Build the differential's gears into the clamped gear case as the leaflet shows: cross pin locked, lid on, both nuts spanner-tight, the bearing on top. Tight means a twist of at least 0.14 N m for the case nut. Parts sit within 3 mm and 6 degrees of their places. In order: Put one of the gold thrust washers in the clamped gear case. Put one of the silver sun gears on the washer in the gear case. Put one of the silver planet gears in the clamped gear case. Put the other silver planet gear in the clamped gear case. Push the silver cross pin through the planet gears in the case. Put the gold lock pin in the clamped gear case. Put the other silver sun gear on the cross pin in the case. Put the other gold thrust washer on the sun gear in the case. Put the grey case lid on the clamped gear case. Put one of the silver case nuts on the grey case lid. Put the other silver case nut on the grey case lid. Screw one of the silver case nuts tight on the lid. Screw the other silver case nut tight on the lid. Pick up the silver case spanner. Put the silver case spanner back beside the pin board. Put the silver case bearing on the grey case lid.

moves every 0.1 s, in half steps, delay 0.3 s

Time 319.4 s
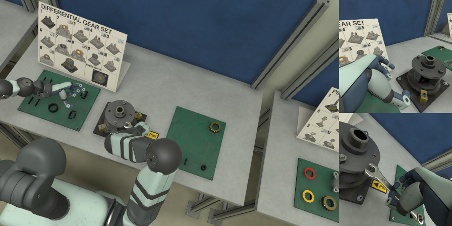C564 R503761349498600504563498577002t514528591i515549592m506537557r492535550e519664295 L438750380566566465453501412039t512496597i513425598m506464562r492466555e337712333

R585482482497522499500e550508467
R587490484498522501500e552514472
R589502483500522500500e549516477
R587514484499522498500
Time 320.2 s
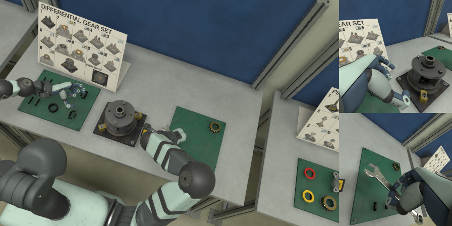C564 R542760343500600503586499552002t515528591i515549592m506537557r492535550e539668283 L438750380566566465453500412039t512496597i513425598m506464562r492466555e337712333

R585524482499522498500
R585524482500522500500e537532492
R583524483500522500500t501506497i501493497m500500499e535534492
R584522485499522498500
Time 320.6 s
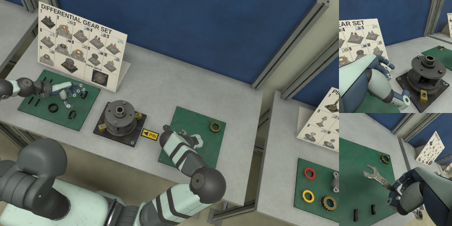C564 R561765340500600502593499537002t513528590i515549593m506536558r492535551e546673281 L438750380566567465453501412039t512496597i513425598m506464562r492466555e337712333

R585522484499522498500t501507497i501492496m500500498r500500499
R585522484500520500500t502508496i502491495
R583524483500520500500
R581530484499520498500t502509495i502490494m500501499r500501498
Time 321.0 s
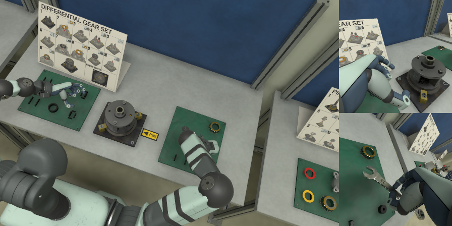C564 R577769338500600502597499524002t513528590i515549593m506536557r492535551e553680279 L438750380566567465453500412039t512496597i513425598m506464562r492466555e337713333

R575536486499520498500
R561548488500516500500t502511494i502489493m500501498
R546554491500512500500
R535552491501508497500m500500498r500501499
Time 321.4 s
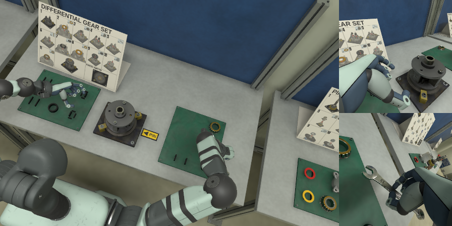C564 R596777335501600501600499507002t514528590i515548593m506537555r492535549e557686281 L438750380566567465453501412039t512496597i513425598m506464562r492466555e337713333

R525542494501506497500
R515530495500504500500
R508522497500502500500
R501518497
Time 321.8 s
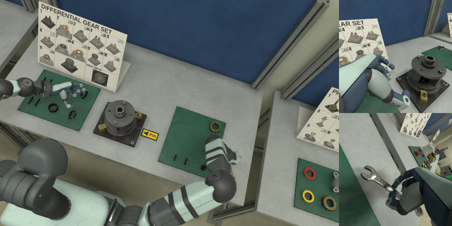C564 R603788334501600501600499502002t514528590i517548593m506538553r492536548e560694285 L439750380566567465453500412039t512496597i513425598m506464562r492466555e337713333

R499518498
R499518498
R499518498
R499518498
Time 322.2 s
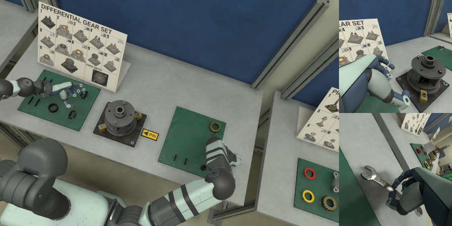C564 R604793333501600501600499501002t514528590i517548593m506537553r492536548e561697287 L438750380566567465453501412039t512496597i513425598m506464562r492466555e337713333

R499514498
R499508498
hold
hold
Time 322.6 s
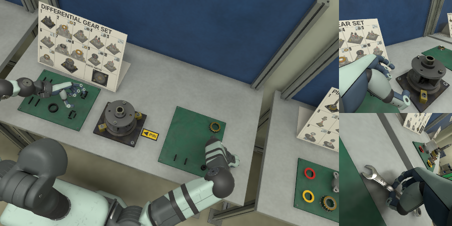C564 R604796334501600501600499501002t514528590i517548593m506537553r492536548e561699289 L438750380566567465453500412039t512496597i513425598m506464562r492466555e337713333

hold
Rt501506498i500494497
Rt500501500i500499500
Rt500499500i500501500
hold
Rt500498500i500502500
Rt500498500i500502500
Rt500494501i500506500
